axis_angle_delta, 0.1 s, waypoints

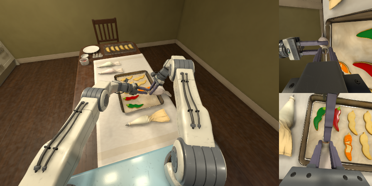R 823 -275 83, -1 50 -87, 100 3 0, 22. L 823 -247 97, 3 -88 -48, -5 47 -88, 22. Camera 237 -22 731, 67 -19 -72, -28 -96 0

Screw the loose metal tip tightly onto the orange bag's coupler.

right position: -0.1 0.0 0.0; rotation: -0.53 0.82 -0.22 0.7; gripper: 1.5
left position: 0.0 0.0 0.0; rotation: 0.04 -0.87 -0.48 55.6; gripper: 1.9
